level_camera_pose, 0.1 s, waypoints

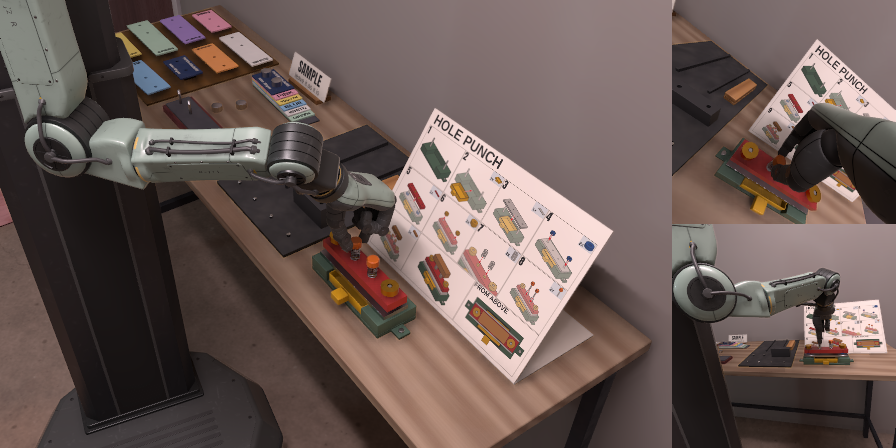R 32 821 922, -1 100 0, 83 1 56, 6, tips 20 38 149, 21 72 150, 9 53 76, -13 51 67. Base. Camera 921, 0 65 76, 100 0 0
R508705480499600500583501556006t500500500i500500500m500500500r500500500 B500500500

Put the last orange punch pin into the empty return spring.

R508706480500600500583500556000t502517495i503482494r500500501
